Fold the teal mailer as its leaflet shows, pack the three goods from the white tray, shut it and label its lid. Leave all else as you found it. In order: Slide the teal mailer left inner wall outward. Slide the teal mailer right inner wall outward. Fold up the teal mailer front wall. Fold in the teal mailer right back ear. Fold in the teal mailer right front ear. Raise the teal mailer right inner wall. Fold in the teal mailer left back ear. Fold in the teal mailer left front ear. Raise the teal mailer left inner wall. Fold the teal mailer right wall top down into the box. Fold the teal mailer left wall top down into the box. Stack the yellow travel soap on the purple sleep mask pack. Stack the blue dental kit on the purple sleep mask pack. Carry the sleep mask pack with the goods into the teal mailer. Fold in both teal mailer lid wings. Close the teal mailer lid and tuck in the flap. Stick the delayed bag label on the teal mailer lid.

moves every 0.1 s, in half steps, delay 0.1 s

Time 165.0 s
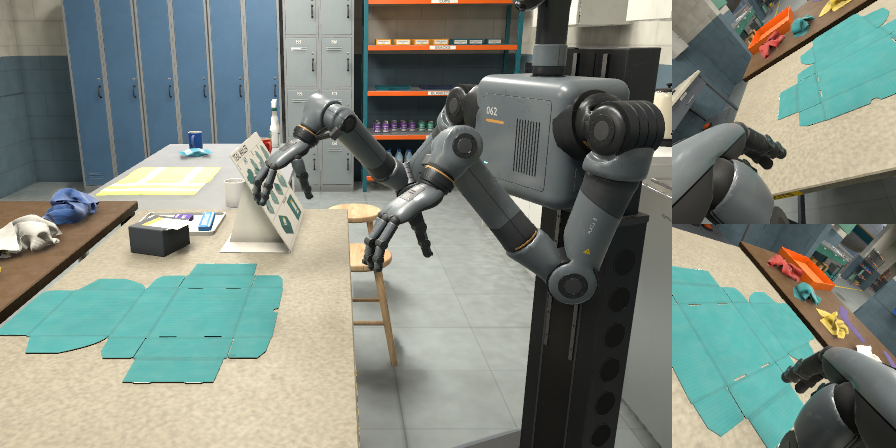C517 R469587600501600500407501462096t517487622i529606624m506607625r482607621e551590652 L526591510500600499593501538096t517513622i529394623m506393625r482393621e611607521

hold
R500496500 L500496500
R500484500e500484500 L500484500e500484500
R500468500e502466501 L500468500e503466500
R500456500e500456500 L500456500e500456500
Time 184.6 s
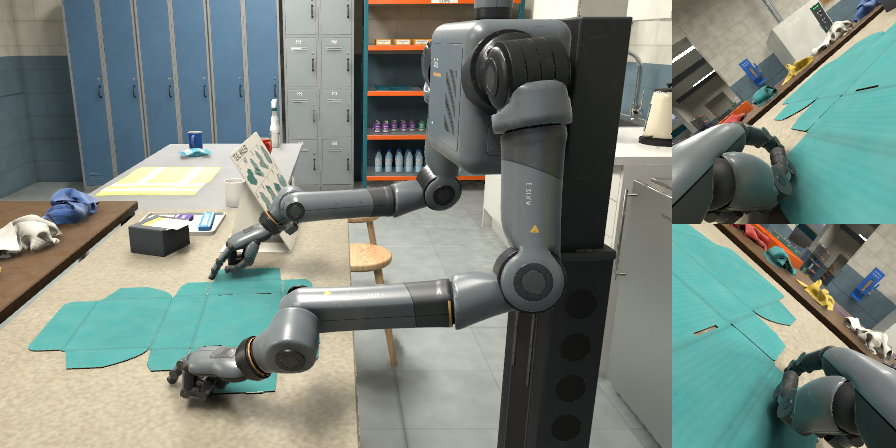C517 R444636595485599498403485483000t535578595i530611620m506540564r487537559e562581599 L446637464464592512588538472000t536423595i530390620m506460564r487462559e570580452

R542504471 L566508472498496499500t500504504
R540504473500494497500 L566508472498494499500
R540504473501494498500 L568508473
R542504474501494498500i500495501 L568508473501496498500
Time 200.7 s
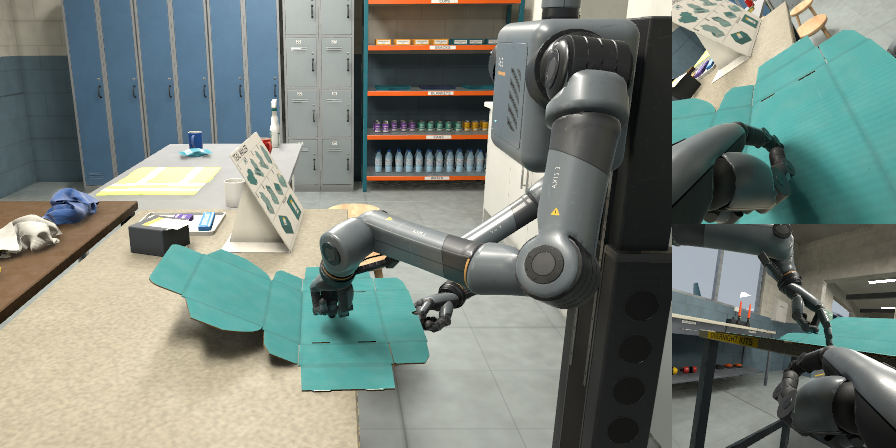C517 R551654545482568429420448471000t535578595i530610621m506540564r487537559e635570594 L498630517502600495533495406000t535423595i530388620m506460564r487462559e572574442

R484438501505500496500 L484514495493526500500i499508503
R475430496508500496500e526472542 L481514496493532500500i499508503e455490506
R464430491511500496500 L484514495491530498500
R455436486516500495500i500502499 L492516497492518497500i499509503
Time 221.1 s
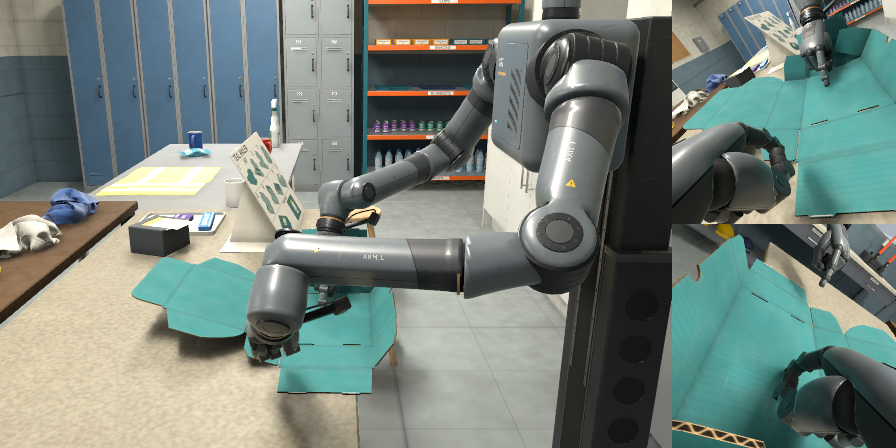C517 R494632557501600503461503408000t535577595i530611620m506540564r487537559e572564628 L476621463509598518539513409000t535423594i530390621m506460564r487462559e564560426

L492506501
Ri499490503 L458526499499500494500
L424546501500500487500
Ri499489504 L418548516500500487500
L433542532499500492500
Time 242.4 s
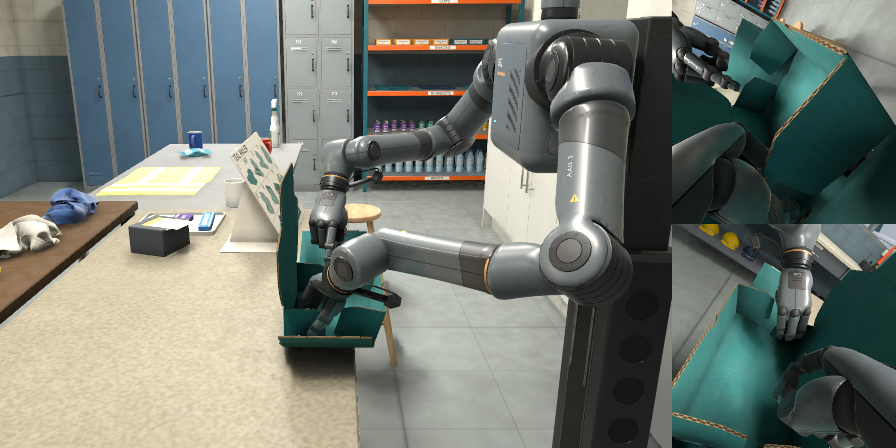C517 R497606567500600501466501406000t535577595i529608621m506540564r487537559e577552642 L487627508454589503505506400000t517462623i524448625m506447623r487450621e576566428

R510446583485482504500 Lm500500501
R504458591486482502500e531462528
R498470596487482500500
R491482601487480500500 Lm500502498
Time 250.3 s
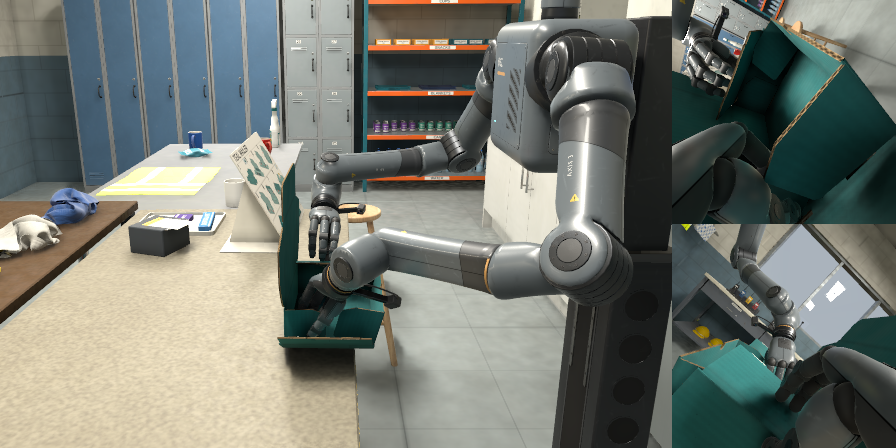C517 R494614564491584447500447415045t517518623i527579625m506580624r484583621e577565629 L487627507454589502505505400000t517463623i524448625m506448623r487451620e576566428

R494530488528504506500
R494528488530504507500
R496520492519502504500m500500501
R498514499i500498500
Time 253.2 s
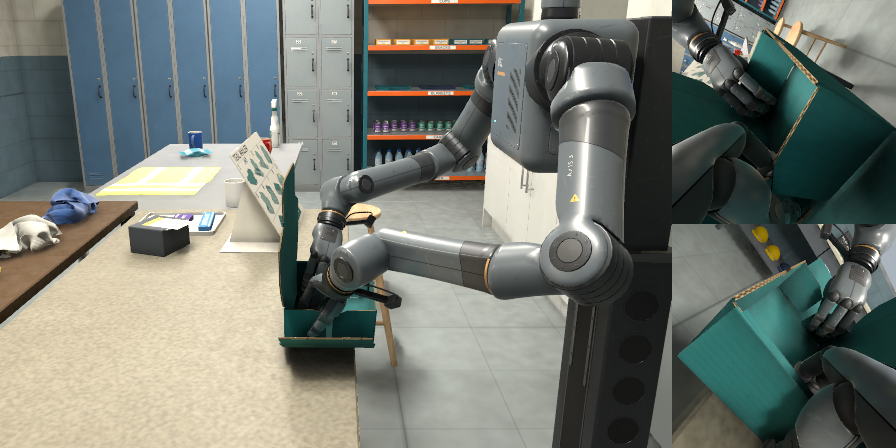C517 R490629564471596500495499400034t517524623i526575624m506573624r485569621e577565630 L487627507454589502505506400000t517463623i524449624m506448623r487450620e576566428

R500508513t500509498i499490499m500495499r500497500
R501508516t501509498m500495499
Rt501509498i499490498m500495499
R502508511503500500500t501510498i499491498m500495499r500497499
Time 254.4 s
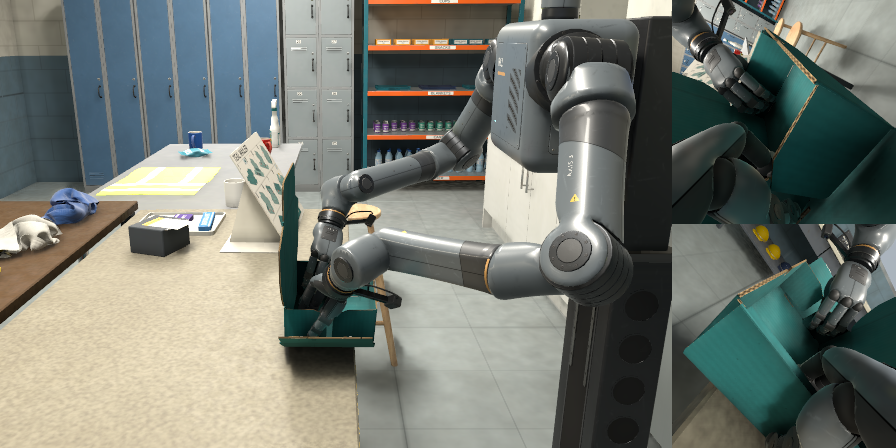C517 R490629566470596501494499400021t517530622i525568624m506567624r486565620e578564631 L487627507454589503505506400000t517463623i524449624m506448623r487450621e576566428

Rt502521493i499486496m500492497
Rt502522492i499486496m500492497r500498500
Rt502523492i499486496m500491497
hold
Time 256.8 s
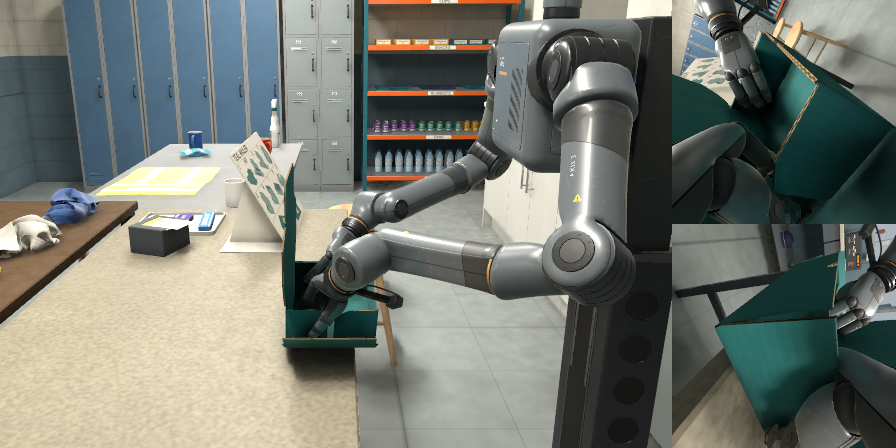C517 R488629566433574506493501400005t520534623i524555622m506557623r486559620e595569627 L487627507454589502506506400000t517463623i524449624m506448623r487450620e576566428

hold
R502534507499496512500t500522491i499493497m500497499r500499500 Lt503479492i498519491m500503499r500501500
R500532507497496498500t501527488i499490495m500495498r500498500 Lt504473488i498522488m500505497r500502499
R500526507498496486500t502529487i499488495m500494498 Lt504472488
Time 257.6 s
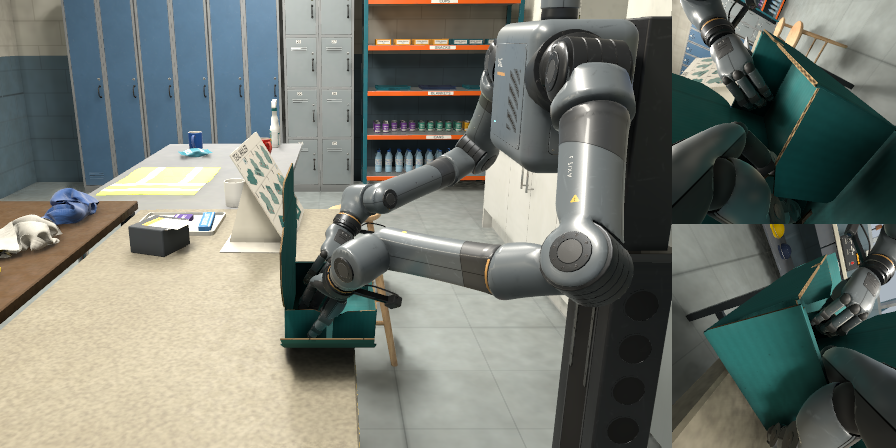C517 R489630566446584503494500400004t518536622i524556623m506557623r486558620e588566631 L487627507454589502506506400000t517463623i524448625m506449622r487451620e576566428

Lt500502500i500499500m500498500r500498500
R503512502 L498506499t500502500i500498500m500498500r500497500
Lt500502500i500498500m500497500r500497500
Lt500503499i500497499m500497500r500497500
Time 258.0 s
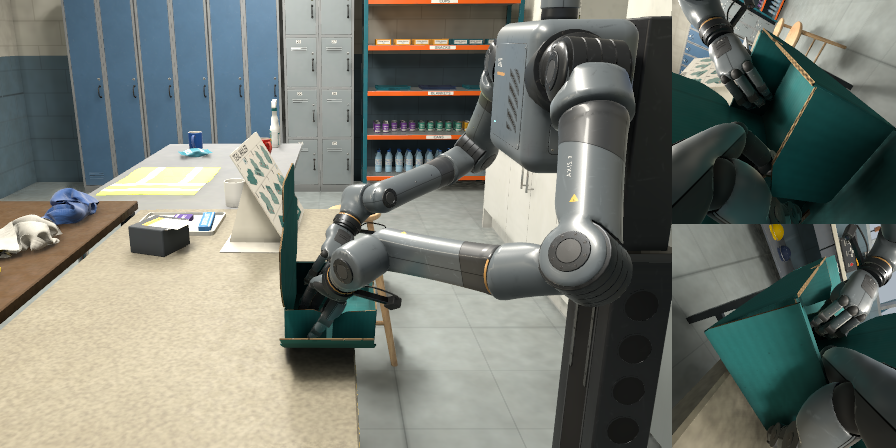C517 R489630566446584503494500400004t518536622i524556623m506557623r486558620e588565631 L487627507455589502505505400003t517466623i524446625m506447623r487448620e575566428

Lt500502500i500498500
hold
hold
L503486500t500503500i501493500m500494501r499492500
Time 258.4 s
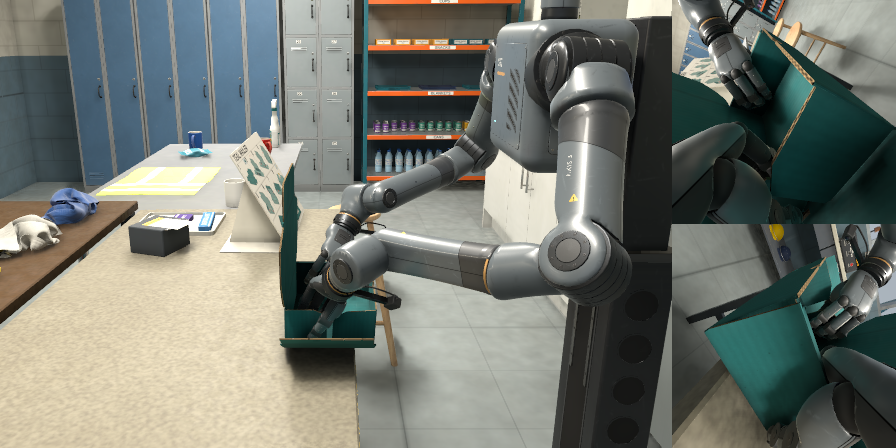C517 R489630566446584503494500400004t518536622i524556623m506557623r486558620e588565631 L487627507455589502505505400008t516468623i524444625m506444622r487446620e575566428

L511450498t500504500m500493502r499491500
L519422492501500498500r499492501
L517418478502502491500t500507500i501492500m500491501r499491501
L511426463505506484500t500512500i501488500m500487500r499489501
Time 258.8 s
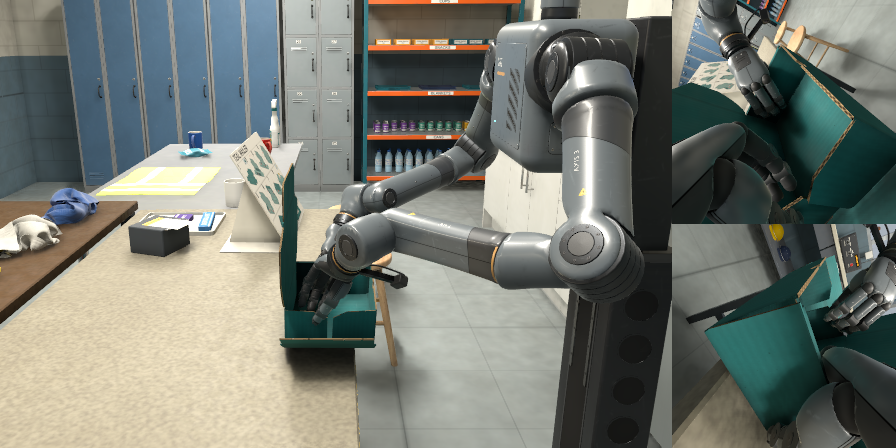C517 R489630566446584503494500400004t518536622i524556623m506557623r486558620e588565631 L490615506456590503505506400018t516472623i525437625m506438624r486437621e577563424

L501438446508508476500t500516500i502484500m500486500r499485500e477432448
L495444431509510472500t500514500i501486500m500486500e475430454
L493446427510512470500t500507500r499490500e476436465
L492446424510512467500e478448476
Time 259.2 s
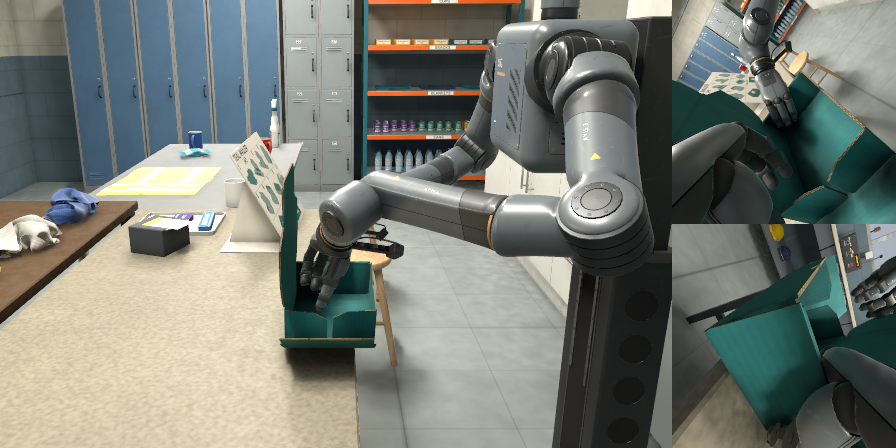C517 R489630566446584503494500400004t518536622i524556623m506557623r486558620e588565631 L491600491475596511500512401054t516489624i527418625m506419624r484420621e572546412

L491448423510512467500m500498500
L492458421510510470500
Rt503527488i499486494m500493497r500499500 L492476421510508477500
L492502421506506485500
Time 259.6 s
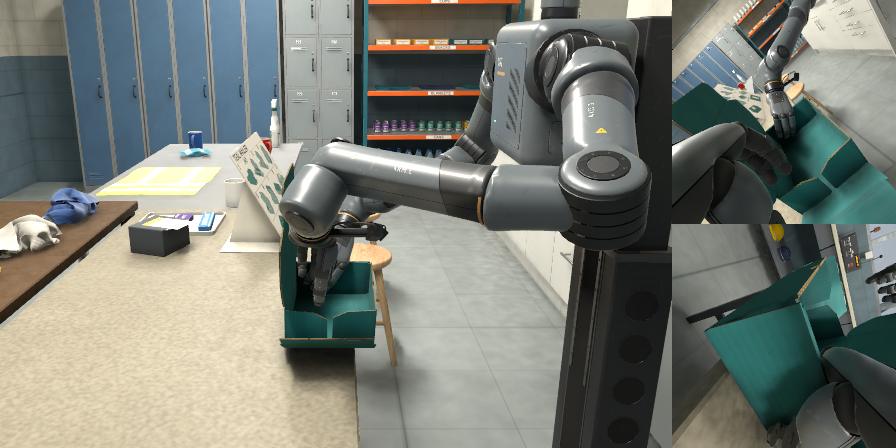C517 R489630566446584503494500400004t518536622i524556623m506557623r486558620e588565631 L491591475497598519495519402055t516489624i527417625m506417624r484417621e569539409

L491528418503504490500
L491546418
L493554420
L496548432
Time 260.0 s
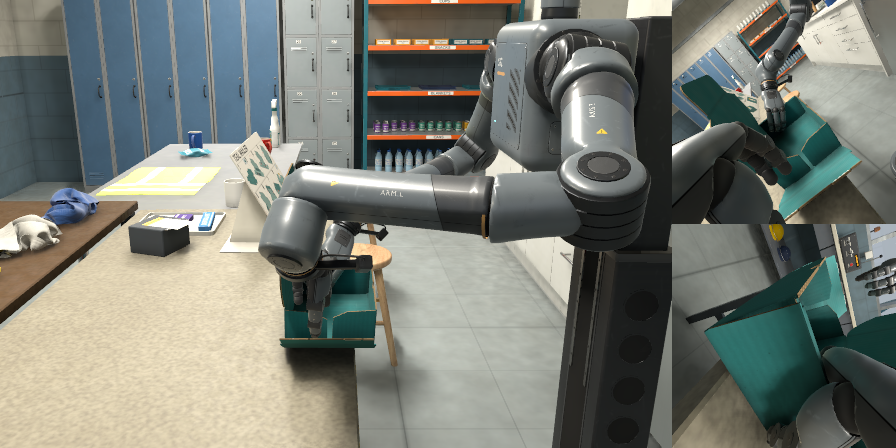C517 R489630566446584503494499400004t518536622i524556623m506557623r486558620e588565631 L489600457501598521494521402055t516489624i527417625m506417624r484417621e569541410

L498526463
hold
hold
hold
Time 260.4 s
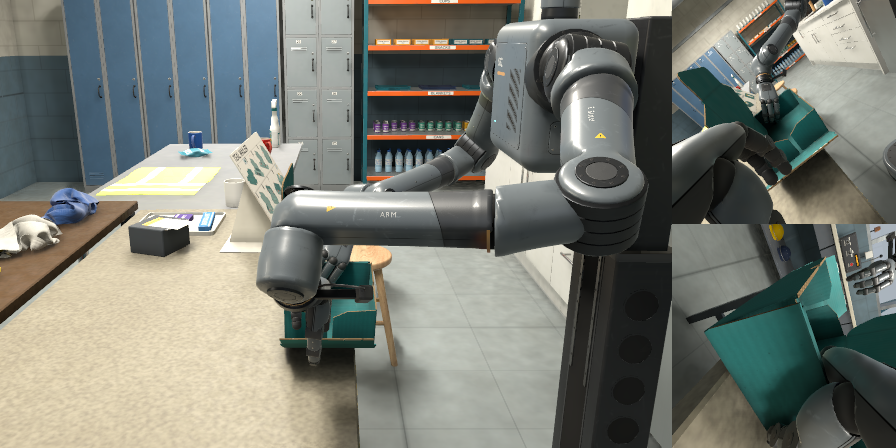C517 R489630566446584503494500400004t518536622i524556623m506557623r486558620e588565631 L489603452501598521494521402056t516489624i527417625m506417624r484417621e569542411

hold
L500532503497498500500
L500560507494498501500
L501572508493498500500
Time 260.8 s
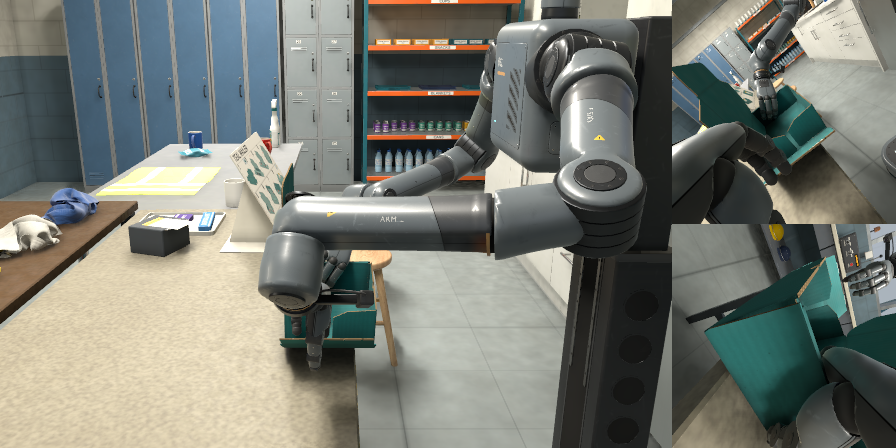C517 R489630566446584503494499400004t518536622i524556623m506557623r486558620e588565631 L490608452501598519495519402056t516489624i527417625m506417624r484417621e569543411

L500564510493498500500e493518512
L502548521494500501500
L502526531499500502500
L503502540507500500500
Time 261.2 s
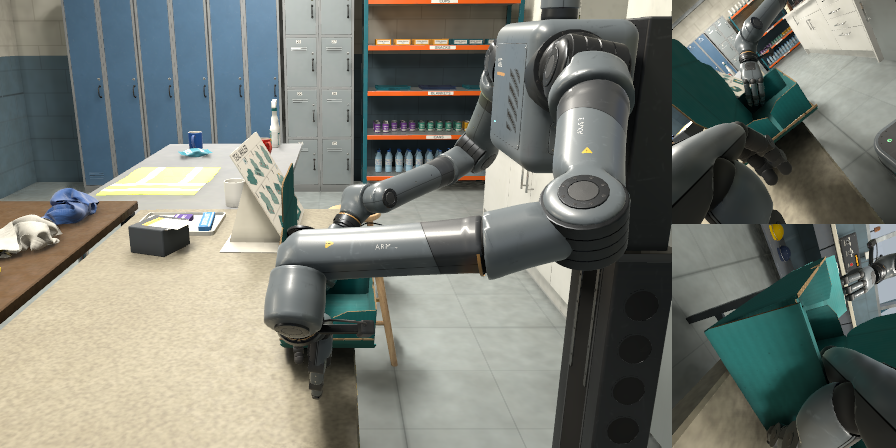C517 R489630566446584503494500400004t518536622i524556623m506557623r486558620e588565631 L490620457501599515496515401055t516489624i527417625m506418624r484417621e567548415

L502482544514500498500
L503472550522500497500m500498500
R503510502 L503466552527502498500m500498500
L500462553528502499500
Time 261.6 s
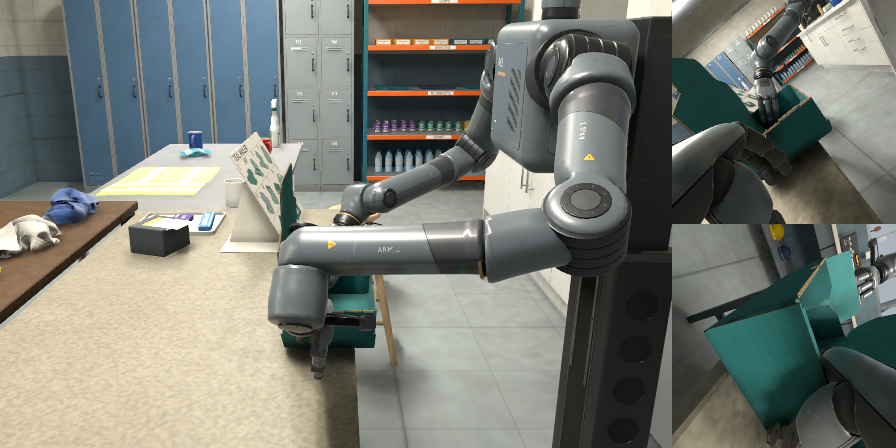C517 R489630566446584503494499400003t518536622i524556623m506557623r486558620e588565631 L490613467501595532496532405056t516489624i527417625m506417624r484417621e568551416

L500464553527500500500
L498472559520500503500m500499500
R503512502 L498482566514500505500e500512510
L497488570511500506500
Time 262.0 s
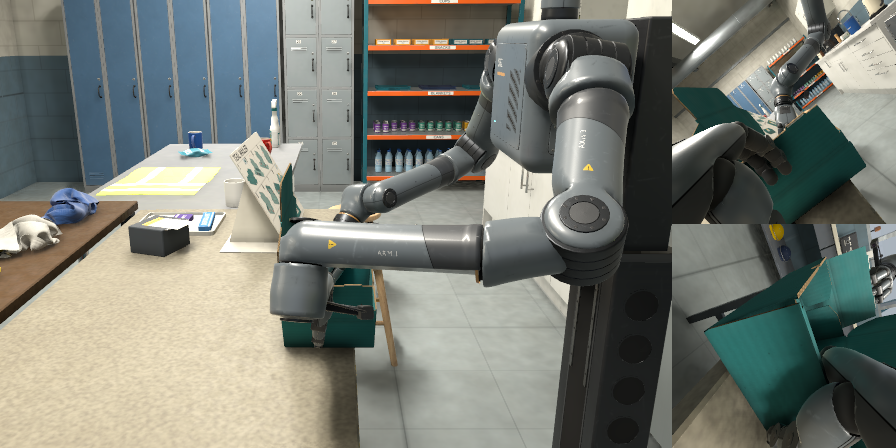C517 R489630566446584503494500400003t518536622i524556623m506557623r486558620e588565631 L490607480500588547495547412056t516489624i527417625m506417624r484417621e569554419

L499494572511500506500
L499498572510500503500
L500504573512500501500
L500514570511500498500
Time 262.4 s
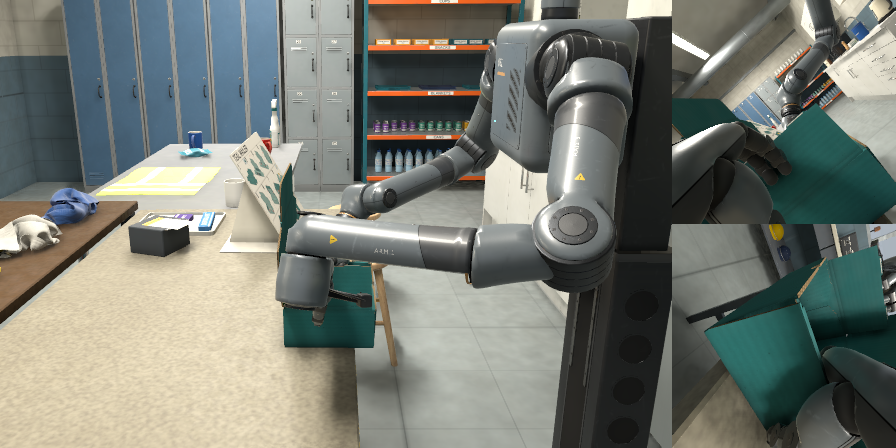C517 R489630566446584503494500400004t518536622i524556623m506557623r486558620e588565631 L490606497498584554493554416055t516489624i527419625m506417624r484417621e568559423

L501524566508500499500t500498500i500501500m500502500r500502500
L501532551498500503500t501496500i500501500m500501500
L500538533487498508500t501491500i500504500m500503500r500505500e492502507
L498534519478498509500t501482498i499509499m500505499e491494496
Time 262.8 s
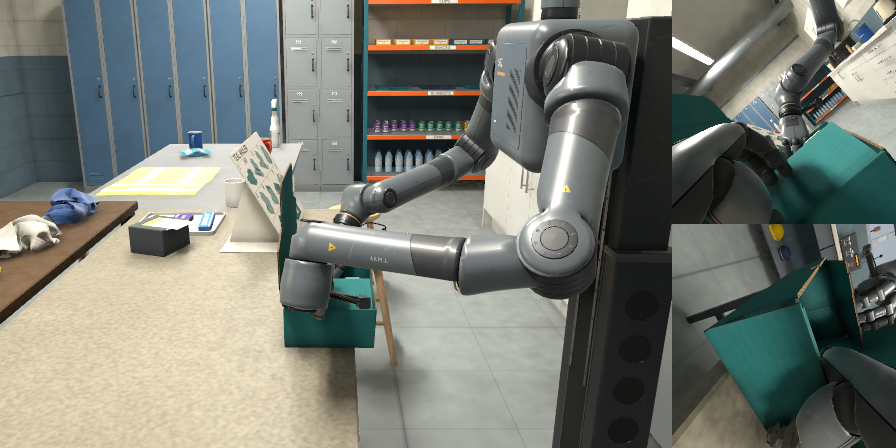C517 R489630566446584503494500400003t518536622i524556623m506557623r486558620e588565631 L491611507497584555493554416051t517487624i526421624m506418624r484419621e566563428

L495530514474498508500t501487499i500507500m500504500r500505500
L495532516471498508500t500494500i500502500m500501500
R503512502 L494534518471496508500t500497500m500498500
L494532515472496511500i500498500
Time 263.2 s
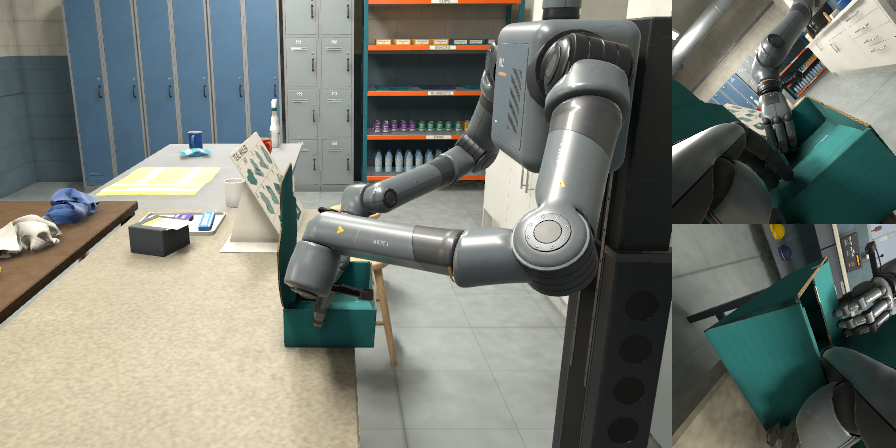C517 R489630566446584503494500400003t518536622i524555623m506556623r486558620e588565631 L490618508489594533492533406047t517486623i526424624m506421624r485424621e564560426

L493532510473496512500m500499500
L492534507474494515500
L492536507474494515500
L491536506474494515500t500493500i500502500
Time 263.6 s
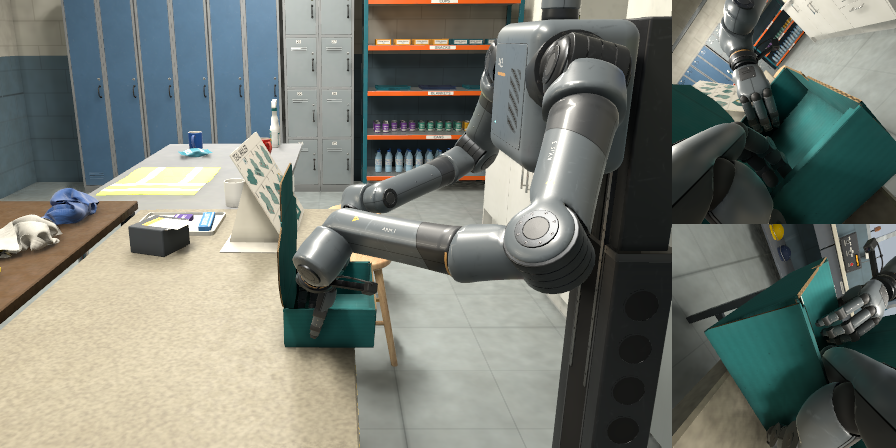C517 R489630566446584503494500400003t518536622i524556623m506556623r486558620e588565631 L488623509479597516493515401049t517487623i526423624m506420624r485424621e563560426

L491532506476494515500t500492499m500501500
R503512502 L494520501486496509500t501489499i500505500m500503500r500503500
L497508498495498504500t501488499i500505500
L496504495t501487499i499506499m500503500
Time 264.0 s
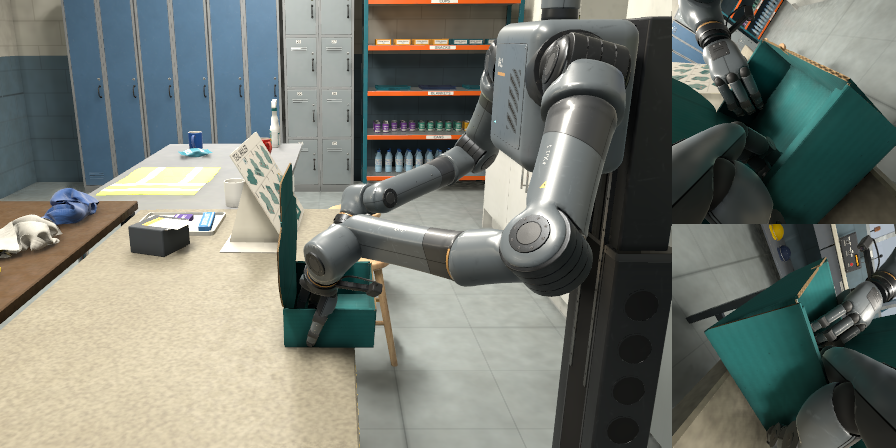C517 R489630566446584503494500400003t518536622i524556623m506556623r486558620e588565631 L487628509471596501496500400045t517485623i526424625m506422624r485426621e563562428

L496504495t501486499i499507499m500503500r500502500
L496504495t501486498i499508499m500503500
Rt504528487i499486493m500494498r500498500 L498504493t501485498i499509499m500503500r500502500
Lt501485497i499509498m500504499r500503500
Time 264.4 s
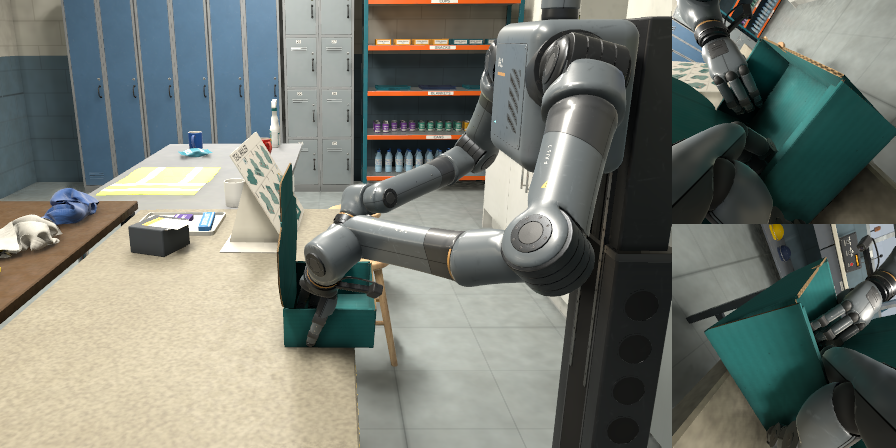C517 R489630566446584503494500400003t518536622i524556623m506556623r486558620e588565631 L486628508470596501496500400037t517480623i526428624m506425624r485428621e563561428

L498502496t501485497i499509498m500504499r500503500
L498502496t501484497i499508499m500504500r500503500
L498502496t502484497i499507499m500503500r500503500
Lt502483496i499509498m500503500
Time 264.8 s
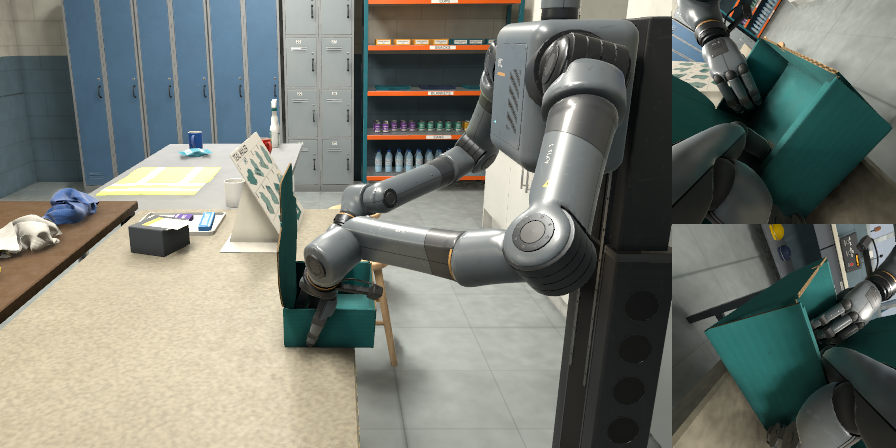C517 R489630566446584503494500400004t518536622i524556623m506557623r486558621e588565631 L486628506471596501496500400027t517475623i525432624m506430624r486432621e563561427

Lt502482495i499511497m500504499r500503500
Lt502481495i499513497m500504499
Lt502480494r500502500
Lt502478494i499514497m500503500r500502500
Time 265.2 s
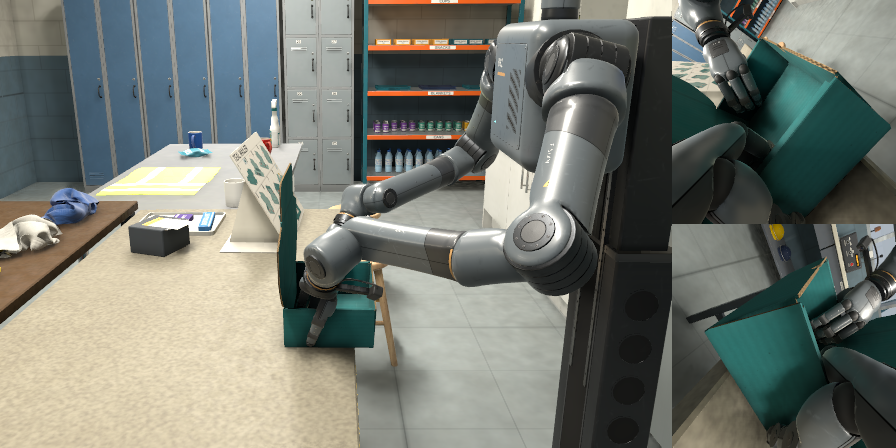C517 R489630566446584503494500400004t518536622i524556623m506557623r486558621e588565631 L486628506471596502496500400024t517474623i525433624m506434623r486435621e563561427

Lt502477493
Rr500497499 Lt502476492i499514496m500503499
Lt503475492
Lt503474491i499515495
hold
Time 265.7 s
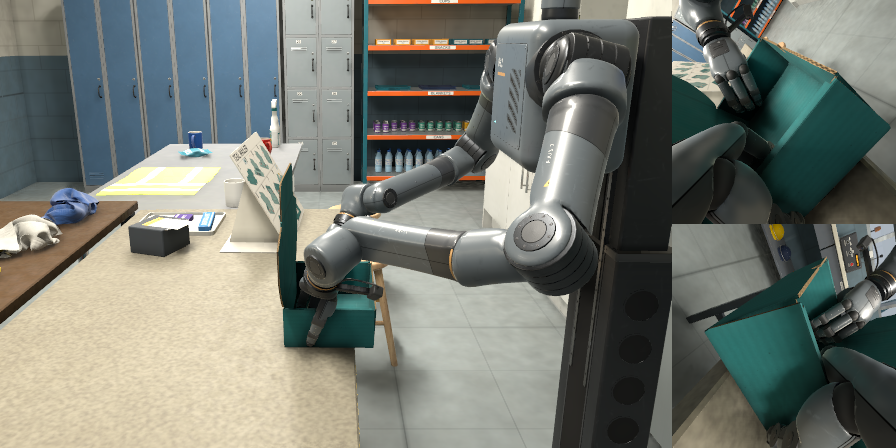C517 R489630566446584503494500400004t518536622i524556623m506556623r487557621e588565631 L486628506471596502496500400023t517473623i525433624m506434623r486436621e563561427

Lt503473490i499516495m500504499
hold
Lt504471490i499516495
hold
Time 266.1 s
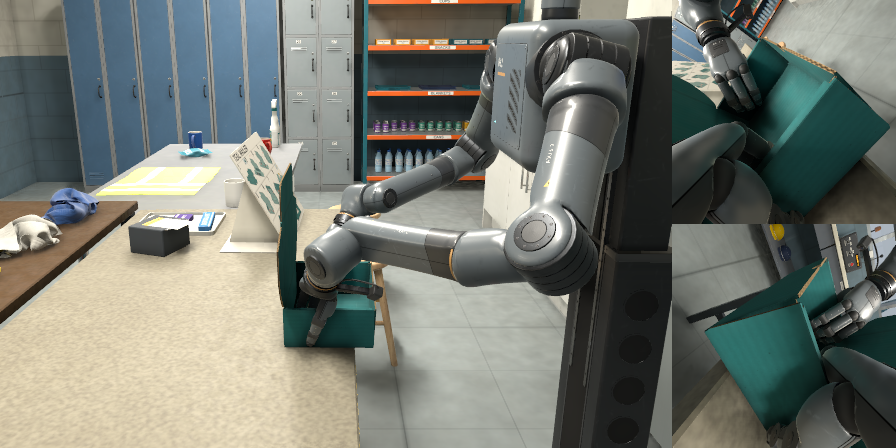C517 R489630566446584503494500400004t518536622i524556623m506556623r487557621e588565631 L486628506471596502496500400021t517472623i525434624m506435623r486436621e564561427

hold
L499502504
hold
hold
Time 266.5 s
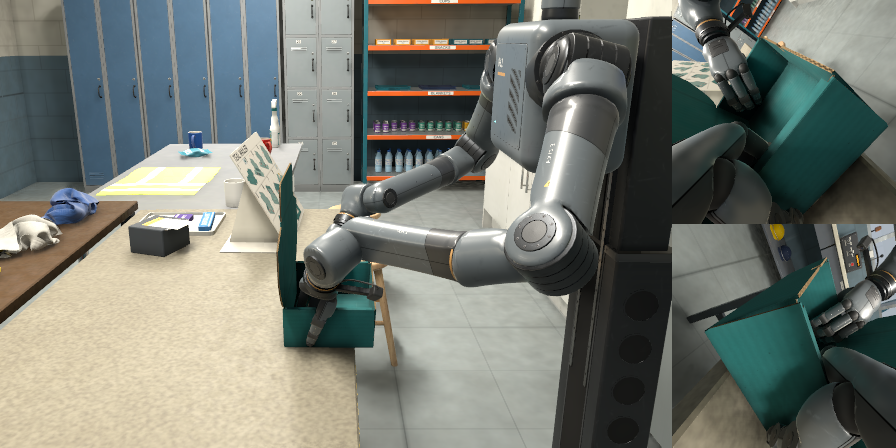C517 R489630566446584503494500400003t518536622i524555623m506556623r487557621e588565631 L486628505471596501496500400017t517470623i525436624m506436623r486436621e564561427

Lm500502499
Lt504474490
hold
hold
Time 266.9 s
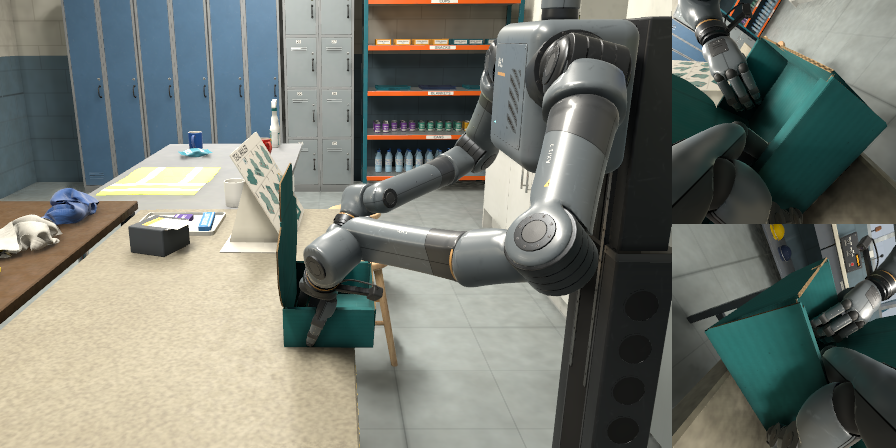C517 R489630566446584503494500400003t518536622i524555623m506556623r487557621e588565632 L486628505471596501496500400016t517470622i525437624m506437622r486436621e564561427

hold
hold
R503510500
hold
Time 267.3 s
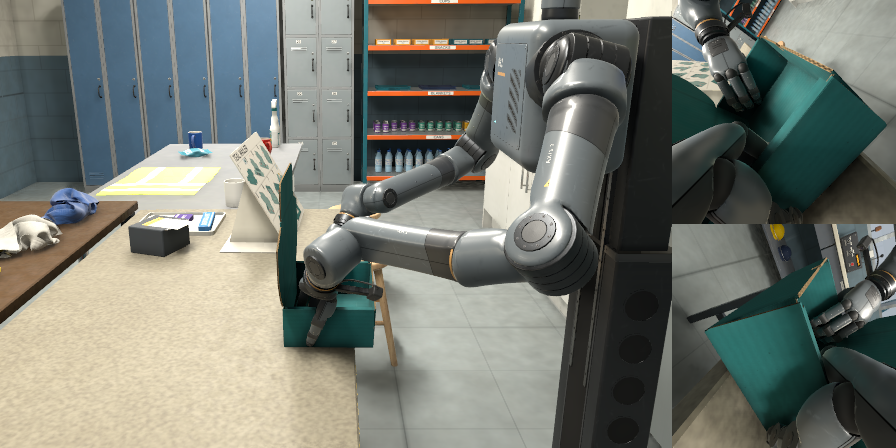C517 R489630566446584503494500400003t518536622i524555623m506556623r487557621e588565632 L486628505471596501496500400015t517469622i525438624m506437622r486436621e563561427

hold
L498502509t502487496i500506498m500501500
L497502510t500499500i500499500m500499500
Lt500501500r500499500
